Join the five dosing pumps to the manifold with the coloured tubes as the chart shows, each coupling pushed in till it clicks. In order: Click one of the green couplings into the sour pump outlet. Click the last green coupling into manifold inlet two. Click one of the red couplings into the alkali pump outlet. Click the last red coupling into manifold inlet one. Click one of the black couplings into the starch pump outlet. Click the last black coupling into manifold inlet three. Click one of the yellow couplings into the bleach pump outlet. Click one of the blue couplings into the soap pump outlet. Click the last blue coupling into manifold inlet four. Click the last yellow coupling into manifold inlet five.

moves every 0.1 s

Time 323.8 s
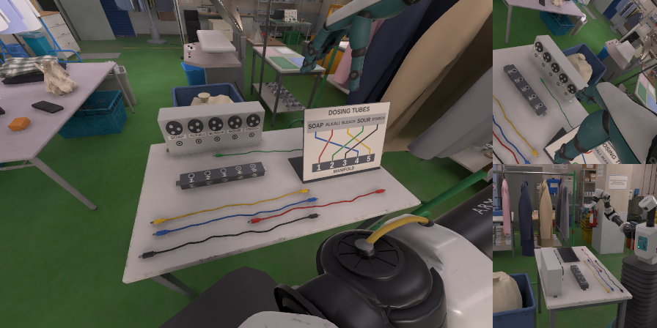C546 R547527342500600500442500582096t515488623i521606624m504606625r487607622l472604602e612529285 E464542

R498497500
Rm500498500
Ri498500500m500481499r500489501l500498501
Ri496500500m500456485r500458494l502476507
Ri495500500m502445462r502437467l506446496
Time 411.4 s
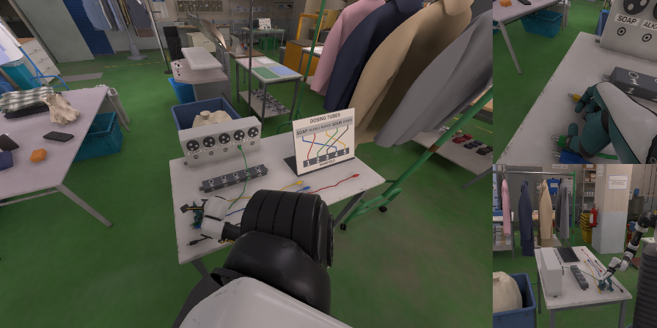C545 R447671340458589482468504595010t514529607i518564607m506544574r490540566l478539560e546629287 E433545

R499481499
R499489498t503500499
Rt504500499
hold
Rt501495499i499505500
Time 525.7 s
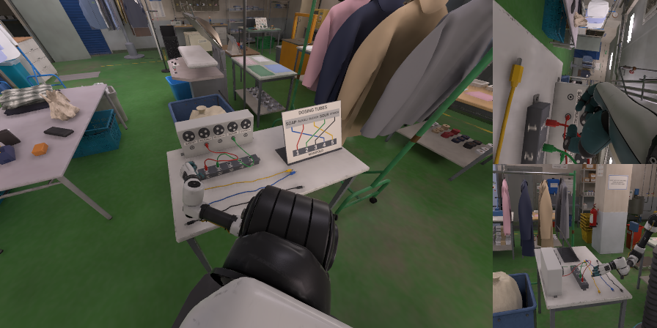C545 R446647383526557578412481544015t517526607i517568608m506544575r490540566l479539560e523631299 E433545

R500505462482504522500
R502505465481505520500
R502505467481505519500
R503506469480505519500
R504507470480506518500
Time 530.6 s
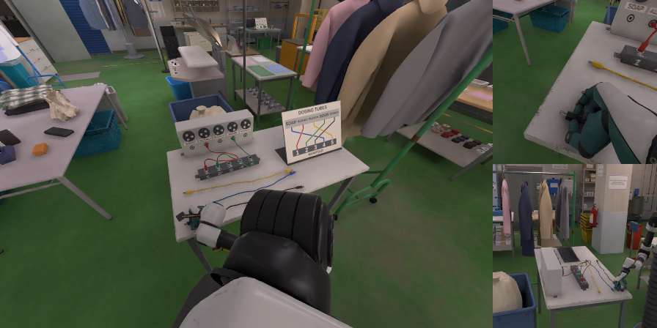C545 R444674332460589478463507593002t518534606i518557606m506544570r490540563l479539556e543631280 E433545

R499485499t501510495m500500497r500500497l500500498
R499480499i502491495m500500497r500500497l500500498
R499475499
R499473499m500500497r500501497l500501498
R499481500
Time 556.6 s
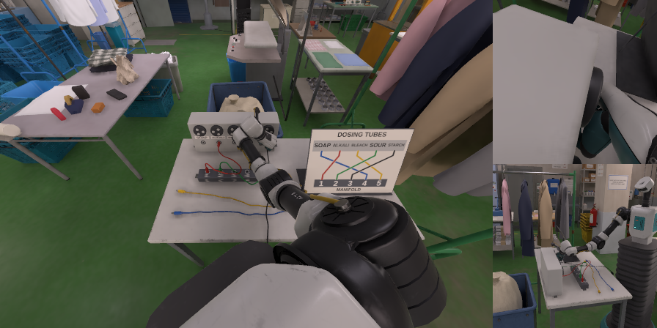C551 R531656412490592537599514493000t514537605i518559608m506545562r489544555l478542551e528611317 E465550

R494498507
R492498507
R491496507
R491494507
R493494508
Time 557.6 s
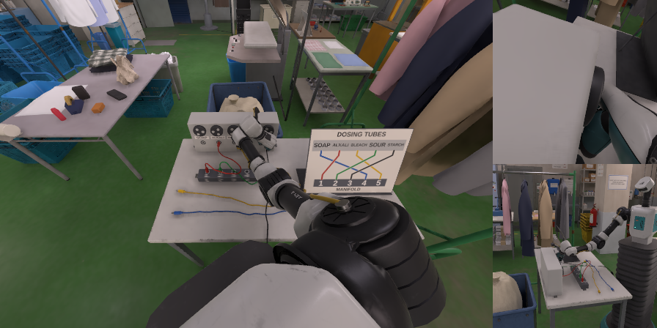C551 R531656412490592537599514493000t514537605i518559608m506545562r489544555l478542551e527611318 E465550

R499497500
R499497499
R499497498
R499497497
hold
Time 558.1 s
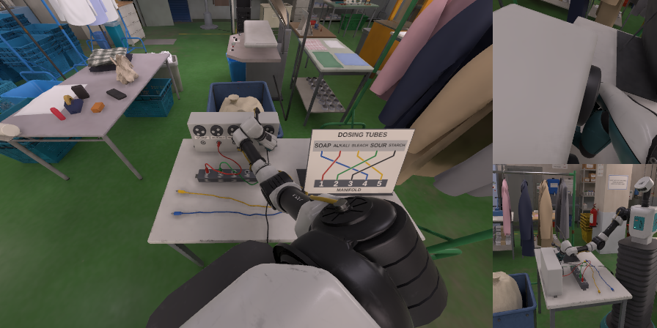C551 R531656410490592537599514493000t515537605i518558608m506545562r489544555l478542551e528612315 E465550

R499497498
Rt504519488i504479486
Rt503514492i503484491
Rt501505497i501494497
Rt500499500i500501500
Rt500497501i499503500
Rt500495501i499504499
Rt501491501i499508499m500499505r500498504l501498504
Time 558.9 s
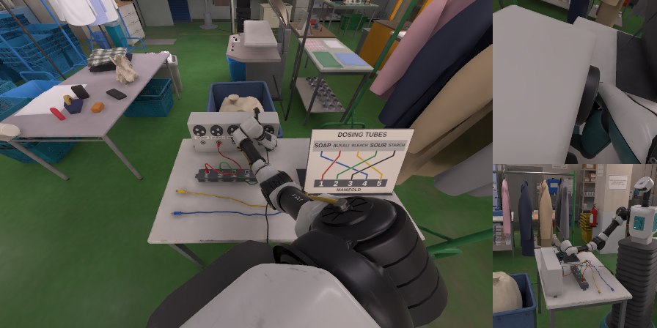C551 R531655410490592537599514494007t515532606i518563608m506545562r489543555l478542551e529612315 E465550

Ri499508499m500499506r501496505l500499503
Rt502496500i500504500m500500506r500499504l501498506
Rm500500506r500500502l501500503
Ri500498500m500500505r500500502l500500503
Rm500499505r500500502l500500502
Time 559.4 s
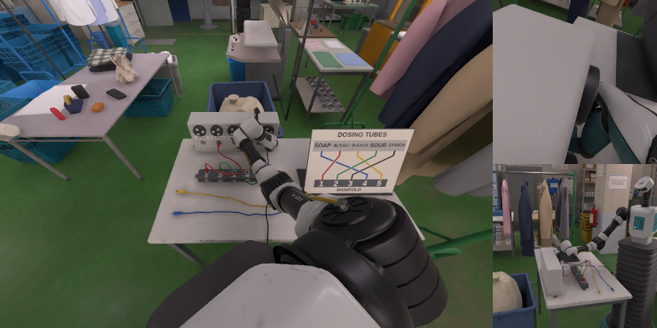C551 R531655410490592537599514494015t517526606i517568608m506544572r490541561l478540557e529612315 E465550

Rr500500502
R500496498r500500502
R501492496r500500502l501500501
R501486492r500500502l501500501
R502475488r500500502
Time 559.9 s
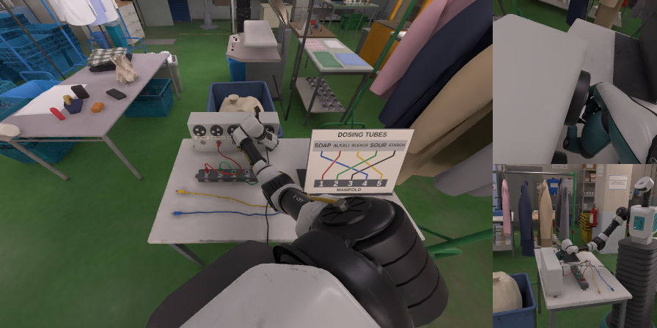C551 R531652408490592537599514494014t517526606i517567608m506543574r490541564l479539559e530613314 E465550

R502463486
R503456485r500499501
R503455485
R502471490
R500489496
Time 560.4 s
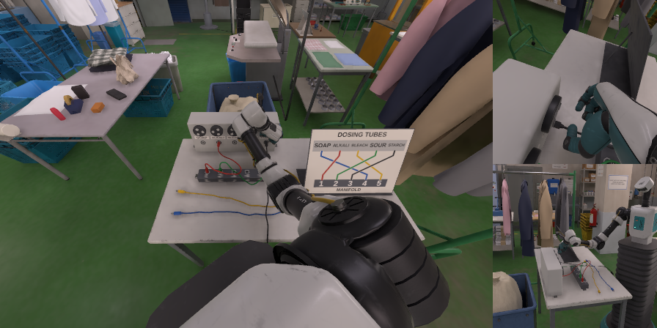C551 R533634403490592537599514494014t517526606i517567608m506543574r490540566l479539559e534614314 E465550

hold
hold
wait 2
R501497498
hold
hold
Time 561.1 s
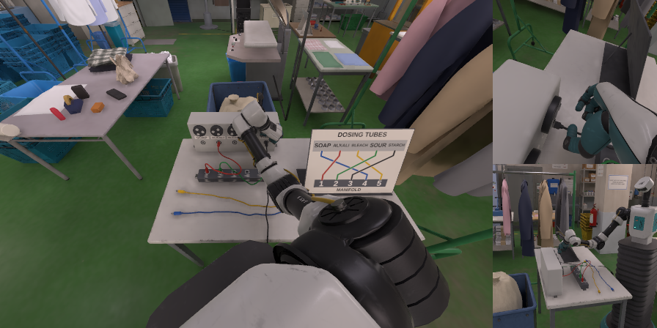C551 R533634402490592537599514494014t517526606i517567608m506543574r490540566l479539559e534614314 E465550

hold
R503503492498489497500
R506508485496478493500
R507510481495474491500
R505509481495474491500
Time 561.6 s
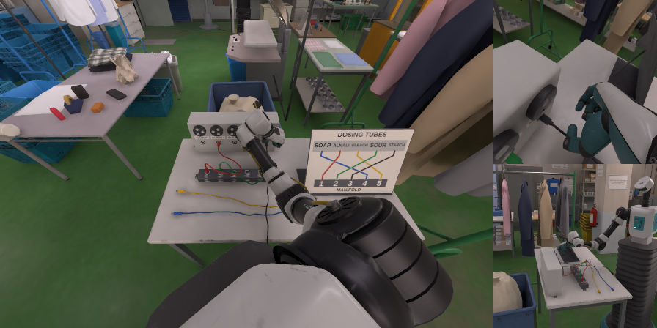C551 R535638396489595528597504523014t517526606i517567608m506543574r490540566l479539559e541619308 E465550

R503509480495474491500
R502509480495474491500
R501509479495474491500
R501509479495474491500
R500509479496474492500
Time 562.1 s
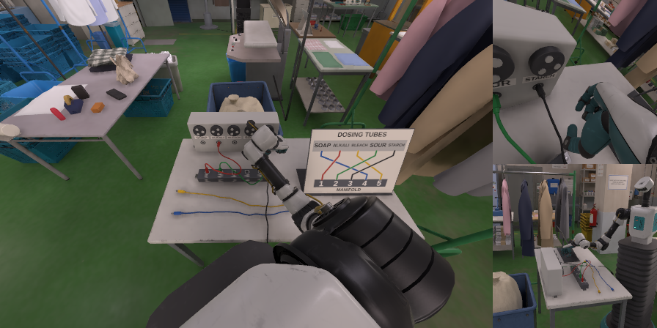C551 R536644386495599515575494565014t517526606i517567608m506543574r490540566l479539559e554624295 E465550

R499509478496474492500
R498509477497473491500
R498508477497473491500
R498508477497474491500
R497508476497474491500
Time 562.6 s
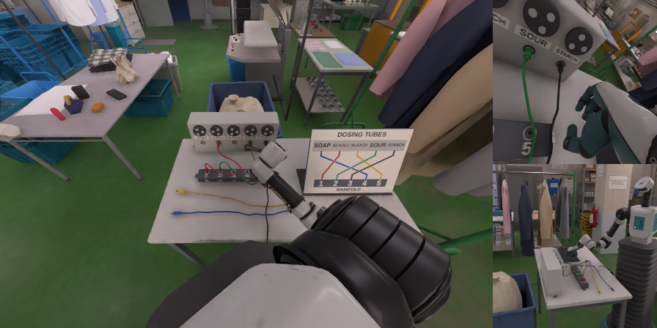C551 R536648375505599509539490592014t517526606i517567608m506543574r490540566l479539559e567625283 E465550

R497508475497474491500
R496508476497474491500
R496508476498474491500
R496508475498473492500
R496508474498473492500
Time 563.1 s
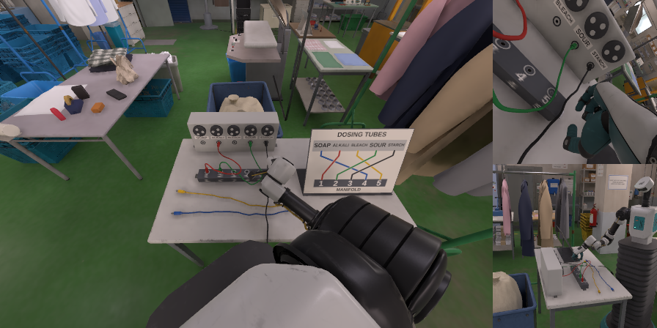C551 R535654361518598511484492598014t517526606i517567608m506543574r490540566l479539559e579621271 E465550

R495507474498474492500
R494507474499473492500
R494507474499473493500
R493506474499473493500
R492506474500473494500
